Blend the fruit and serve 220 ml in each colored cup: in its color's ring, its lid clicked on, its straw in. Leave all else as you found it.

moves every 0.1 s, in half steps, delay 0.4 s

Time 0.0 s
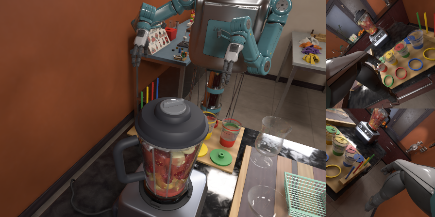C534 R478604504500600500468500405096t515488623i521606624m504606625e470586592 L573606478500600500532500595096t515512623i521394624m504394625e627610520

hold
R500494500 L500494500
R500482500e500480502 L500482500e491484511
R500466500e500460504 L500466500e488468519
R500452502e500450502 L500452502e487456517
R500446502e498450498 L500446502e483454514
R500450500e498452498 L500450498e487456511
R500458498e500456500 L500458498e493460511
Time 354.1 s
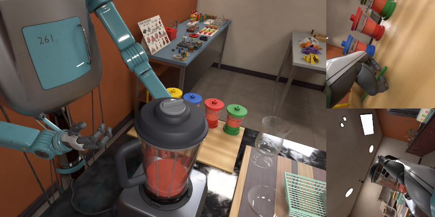C534 R464590369577449539541492409000t565595580i523580605m505584611e352600381 L519663443476595518440500420009t517470606i518436607m507457574e474586466

Li500504501
Lt500499500
Lt500498500i500504501
Li500504501
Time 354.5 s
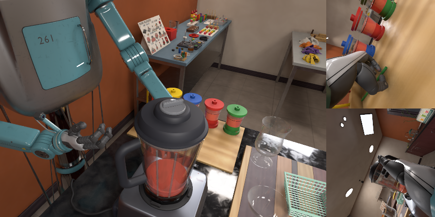C534 R464590369577449539541492409000t565595580i523580605m505584611e352600381 L519663444476595518440500420004t517466606i518439607m507457574e474586466

Lt500498500i500504501
Lt500497500i500504501
Li500504501
Lt500501500i500501500
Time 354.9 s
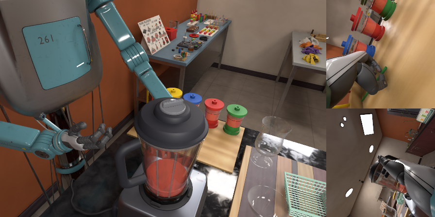C534 R464590369577449539541492409000t565595580i523580605m505584611e352600381 L520663444476595518440500420000t517464606i518442607m507457574e474586466

Lt501499498i501502498m500500497
hold
Lt501497498i501503499m500500497
Lt500497499m500500497
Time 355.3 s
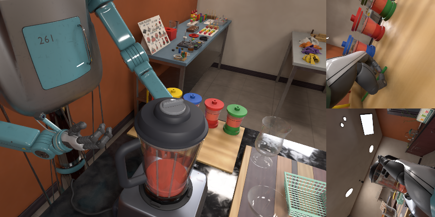C534 R464590369577449539541492409000t565595580i523580605m505584611e352600381 L520662444476595518440501420000t517463607i519444608m507457574e474586466

Li500503500m500500497
Lm500500497
hold
Lm500500497
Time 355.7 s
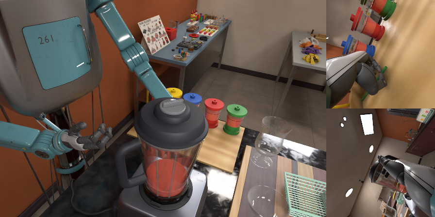C534 R464590369577449539541492409000t565595580i523580605m505584611e352600381 L519663444476595518440500420000t518463605i519444606m507457571e474586466

L496498498
L496490498
L500484502m500499498
L500482502t500498499i500502499m500499499
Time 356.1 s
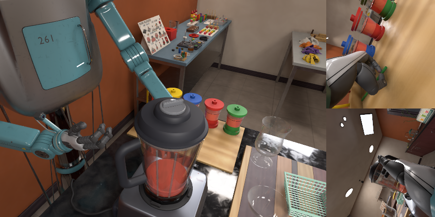C534 R465590369577449539541492409000t565595580i523580605m505584611e352600381 L520663444476595518440500420000t517463606i519444607m507457568e474586466

L500482500m500499501
L500480500m500500502
L500480500m500500502
L500484500m500500502
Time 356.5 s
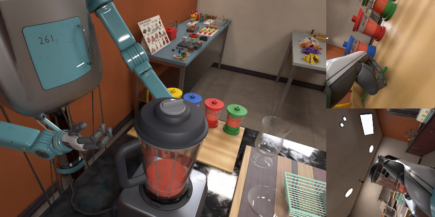C534 R465590369577449539541492409000t565595580i523580605m505584611e352600381 L519660443476595518440500420000t517463606i519444607m507456565e474587469

L500490500
hold
hold
hold
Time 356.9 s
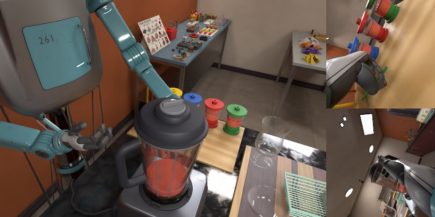C534 R465590369577449539541492409000t565595580i523580605m505584611e352600381 L519657444476595518440500420000t517463606i519444607m507456566e474587470

L508474495495500494500e508498519
L513446489489502487500
L517432488484502483500
L517428488482502482500
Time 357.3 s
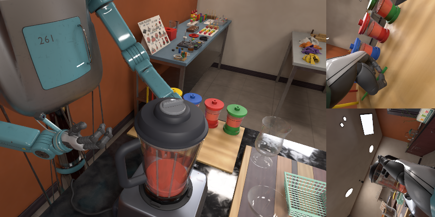C534 R465590369577449539541492409000t565595580i523580605m505584611e352600381 L519655444476595518440500420000t517463606i519444607m507456568e474587471

L517426488480502480500
L517428488478504478500t501498499i501503499
L515428489478504478500m500500499
L517428488478502478500t501497499m500500498e509496531
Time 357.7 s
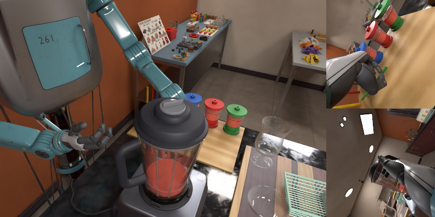C534 R465590369577449539541492409000t565595580i523580605m505584611e352600381 L522646441484598511439499421000t517463606i519444607m507456568e476588477

L521434492478502478500e511494529
L526438496480502476500t500498499e509494529
L530444499480502476500i500502499
L534448501478504478500m500500501
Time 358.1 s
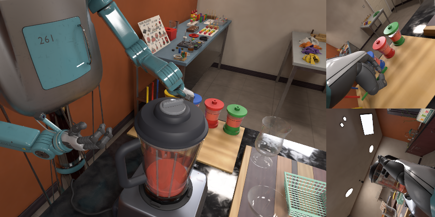C534 R465590369577449539541492409000t565595580i523580605m505584611e352600381 L526630438500600496436497423000t518463606i519445608m507456568e476588485

L541454506478504478500m500500502
L545460510478502476500
L549466514478502476500
L552468515478504476500
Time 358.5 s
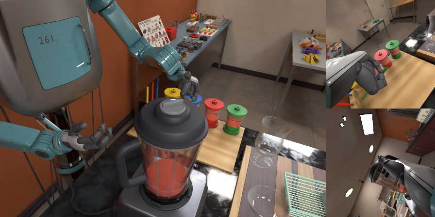C534 R465590369577449539541492409000t565595580i523580605m505584611e352600381 L533615437519596478434496425000t518463606i519445608m507456566e479587493

L554468517478504476500
L554470517478502476500e500490540
L556472517478502476500
L556472519478504478500
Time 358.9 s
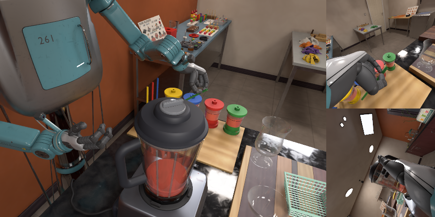C534 R465590369577449539541492409000t565595580i523580605m505584611e352600381 L544606438535586462432495427000t517463606i519445608m507456568e478586501

L556472519478504478500
L556472517478502476500
L556472517478502476500
L556472517478502476500
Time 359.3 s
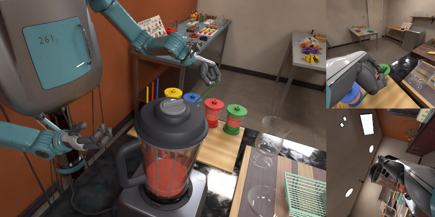C534 R465590369577449539541492409000t565595580i523580605m505584611e352600381 L555600441546573450429496429000t517463606i519445608m507456568e478584507

L556474517478502476500i500503498e501496510
L556476517478504476500t501497499m500500499
L554482517480502480500
L550496516484502483500m500500498
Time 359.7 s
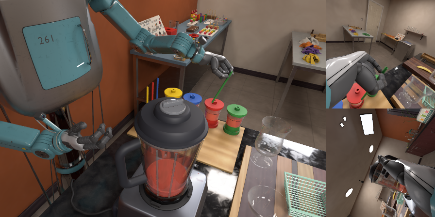C534 R465590369577449539541492409000t565595580i523580605m505584611e352600381 L567593444556555438427496432000t517463606i519445608m507456568e478583512

L539514515t500497499
L527528514498500496500t500498499i500502499m499500500
L513520509m500500501
L502508504m500500502
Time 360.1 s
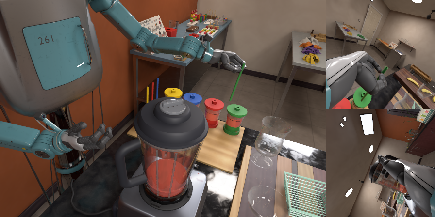C534 R465590369577449539541492409000t565595580i523580605m505584611e352601381 L580587448562535429425498434000t518464606i519445607m507456567e478583513

hold
hold
hold
L503502492506500503500
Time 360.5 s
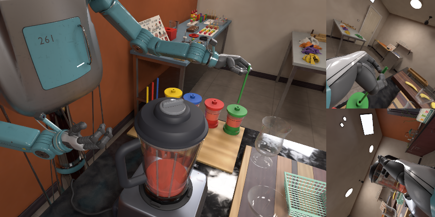C534 R465590369577449539541492409000t565595580i523580605m505584611e352601381 L586590450563529428425499434000t518464606i519445607m506456566e478583510

L507502485515500507500
L515506483519500510500
L518510482519500514500
L518514482517500515500
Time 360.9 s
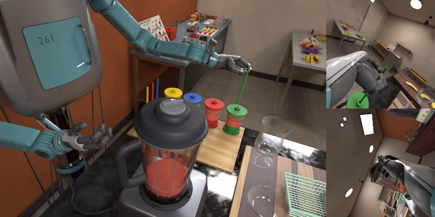C534 R465590369577449539541492409000t565595580i523580605m505584611e352601381 L586591450563530428425499434000t518464606i519445607m507456568e479583510

L515516485515500513500e527476484
L509514489509500509500e517484488
L507510493
L503512494
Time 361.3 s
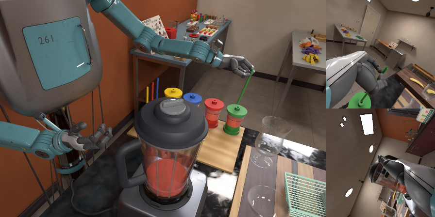C534 R465590369577449539541492409000t565595580i523580605m505584611e352601381 L588593447560542432425502434000t518464606i519445607m507456568e483580507

L503508494
L504508496
L504508498500500498500
L495506507493500493500
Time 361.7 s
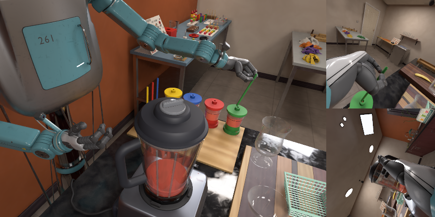C534 R465590369577449539541492409000t565595580i523580605m505584611e352600381 L591596445557551436425501434000t518464606i519445607m507456568e487577504

L485502517487500487500
L480502524483500485500
L480504524483500487500
L487504513489500491500
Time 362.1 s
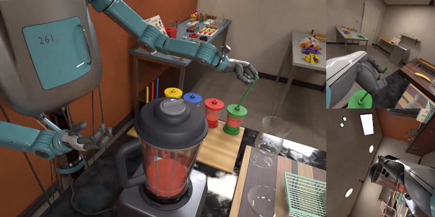C534 R465590369577449539541492409000t565595580i523580605m505584611e352600381 L592598444557550435425502434000t518464606i519445607m507456568e487577502

hold
hold
hold
hold
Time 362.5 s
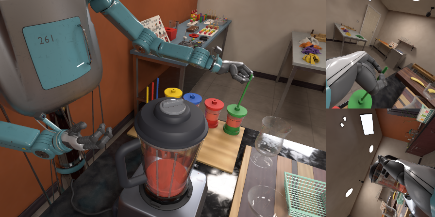C534 R465590369577449539541492409000t565595580i523580605m505584611e352600381 L588598448562536430425501434000t518464606i519445607m507456568e480583507

L493508509493500495500
L487520515489500491500
L489542511491500493500
L496558504
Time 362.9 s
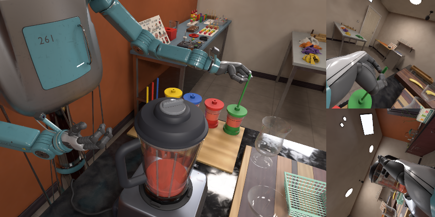C534 R465590369577449539541492409000t565595580i523580605m505584611e352600381 L588598448562535430425501434000t518464606i519445607m507456568e480583506

L500572500e484520457
L502574500e483520439
L502568500e479520424
L500562500e482514415
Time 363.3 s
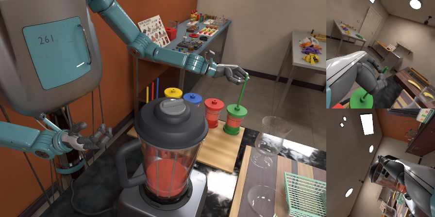C534 R465590369577449539541492409000t565595580i523580605m505584611e352600381 L586604451563528428425501434000t518464606i519445607m507456568e474589503

L500546500
L498534498t500497499
L498520500i501503499m500500499
L498512500
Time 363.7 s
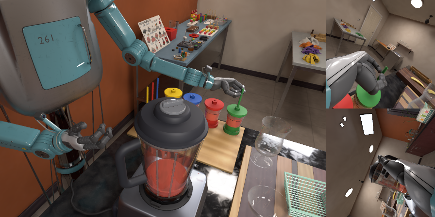C534 R465590369577449539541492409000t565595580i523580605m505584611e352600381 L586617451563528428425501434000t518464606i519445607m507456568e471592492

Lt500498499i500502499
hold
Lm500500501
hold
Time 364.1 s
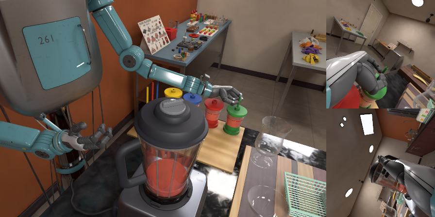C534 R465590369577449539541492409000t565595580i523580605m505584611e352600381 L586625450563528428425501434000t518463607i519445608m507456568e469592479

hold
Lt500499500i500501500
Lt500501500i500499500m500500499
Lt500502500
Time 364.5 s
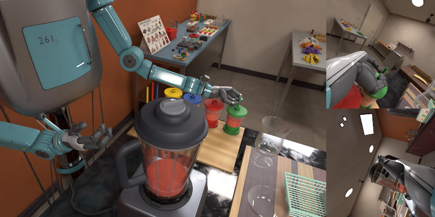C534 R465590369577449539541492409000t565595580i523580605m505584611e352600381 L586626450564528428425501434000t517463607i519445608m507456567e470592478

Lt500503500i500498500
Lt500507500i499492500m500500502
Lt500509501i499489500
Lm500500506
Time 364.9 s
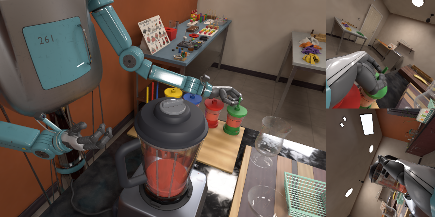C534 R465590369577449539541492409000t565595580i523580605m505584611e352600381 L586626450564528428425501434000t517464607i519445608m507456567e470592478

Lt500504500i499495500
Lm500500504
hold
Lm500500501
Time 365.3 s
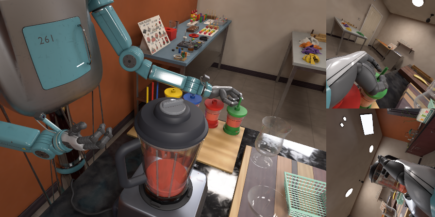C534 R465590369577449539541492409000t565595580i523580605m505584611e352600381 L586626450564528428425501434011t517471607i518436608m507456569e470592478

hold
hold
L504476504
L504456502
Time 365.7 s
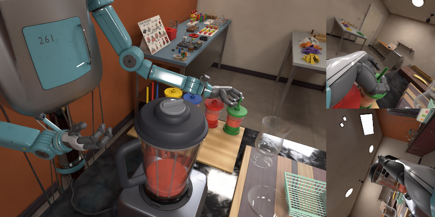C534 R465590369577449539541492409000t565595580i523580605m505584611e352600381 L586626450564528428425501434014t517474607i517433608m507456573e470592478

L498452500
L485442491504504498500
L466430479510512497500
L442446463516520497500
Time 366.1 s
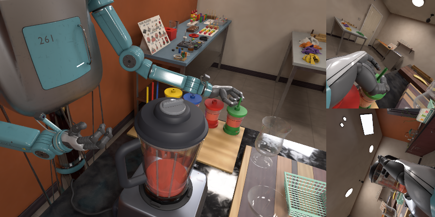C534 R465590369577449539541492409000t565595580i523580605m505584611e352600381 L586624451564528428425502434014t517474607i517433608m507456574e470592482

L423474453520526494500
L415488449522528494500e483494554
L415490447524528494500e489490551
L417492447523528492500e494488543
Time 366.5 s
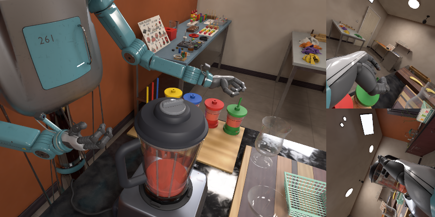C534 R465590369577449539541492409000t565595580i523580605m505584611e352600381 L583611449562530427423505436014t517474607i517433608m507456574e471591500

L417494449521528492500e499486536
L417492449521528492500
L415492447524528494500
L415492445524528494500
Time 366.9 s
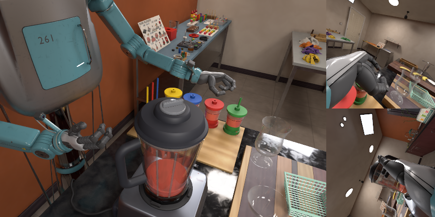C534 R465590369577449539541492409000t565595580i523580605m505584611e352600381 L565607438549540422413517454014t517474607i517433608m507456574e467590513

L415492445524528494500e519480514
L417492447524528494500
L417494447524530494500
L415492445522530494500
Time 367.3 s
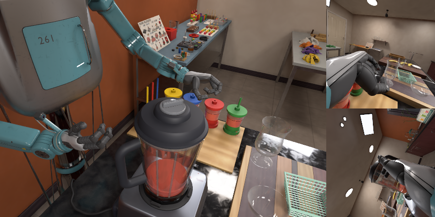C534 R465590369577449539541492409000t565595580i523580605m505584611e352600381 L546606427535552422407528476014t517474607i517433608m507456574e467587519

L415492445522528494500
L423494451520524494500e524494478
L438494459518520494500
L462496475512514497500
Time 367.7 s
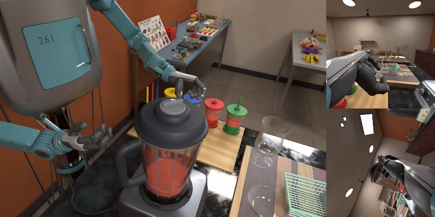C534 R465590369577449539541492409000t565595580i523580605m505584611e352600381 L527605415522564426406534502014t517474607i517433608m507456574e471584520

hold
L498500500
hold
hold
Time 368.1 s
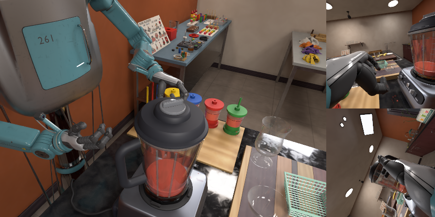C534 R465590369577449539541492409000t565595580i523580605m505584611e352600381 L510604405513574434410537523014t517474607i517433608m507456574e476583516

L500500500t500501502i499498503
Lt501508510i498489512
Lt501520517i498474517
Lt500532514i499467511
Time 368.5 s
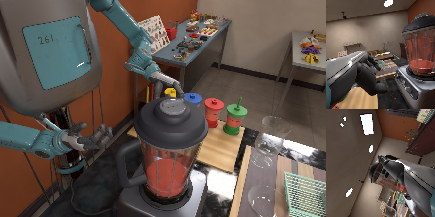C534 R465590369577449539541492409000t565595580i523580605m505584611e352600381 L508604404511575435411537527014t517474607i517433608m507456574e476583515

Lt500530506i500478504
Lt498518500i501490499
Lt498507499i501495499
Lt497504499
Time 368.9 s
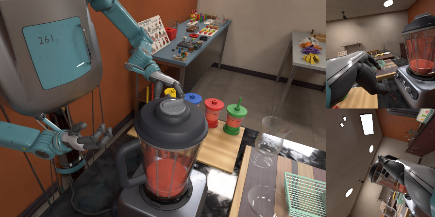C534 R465590369577449539541492409000t565595580i523580605m505584611e352600381 L508604404511575435411536527037t518487621i515413624m507456574e476583515

hold
B499500505
B497500518
B495499534
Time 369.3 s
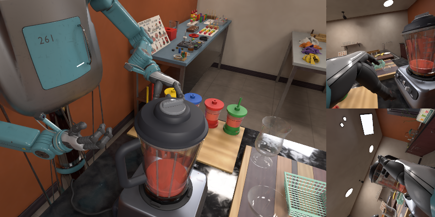C534 R465590369577449539541492409000t565595580i523580605m505584611e352600381 L508604404511575435411536527069t517510623i515397624m507456574e476583515

B493499549
B491499559
B490499564
B490499563
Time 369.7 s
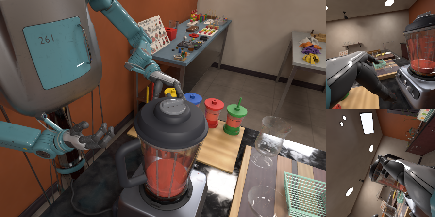C534 R466590371576449541543492410000t565595580i523580605m505584611e353600380 L509604407513575435410536524073t515513623i516394623m507456574e474583517

B491499558
B493499548
B495499534
B498500517
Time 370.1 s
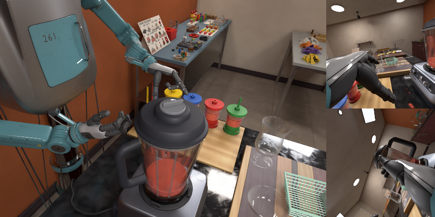C534 R473590386568449553558492419000t565595580i523580605m505584611e360600375 L509604428524575438407536509073t515513623i516394623m507456574e456583531

hold
hold
hold
hold
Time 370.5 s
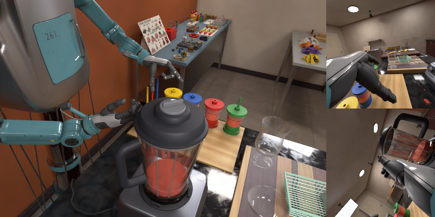C534 R478590400558449563570492429000t565595580i523580605m505584611e368600372 L507604447533575443407537494073t515513623i516394623m507456574e438583541

hold
hold
hold
hold
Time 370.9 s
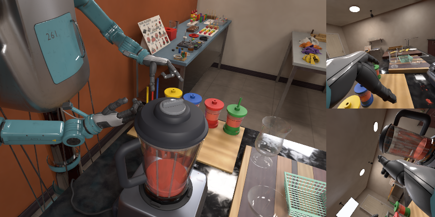C534 R478590400558449563570492429000t565595580i523580605m505584611e368600372 L507604447533575443407536494073t515513623i516394623m507456574e438583540

hold
hold
hold
L496502522510508503500t500489502i499511502
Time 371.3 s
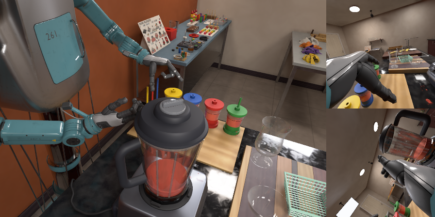C534 R478590400558449563570492429000t565595580i523580605m505584611e368600372 L507604448533575443407536494073t515513623i516394623m507456574e438583540

L494502545523518506500t500484502i499516502
L493502555527522506500t501483501i500516501
L491502557527520508500t500487500i500512500
L491502555529520507500t500489500i500512500
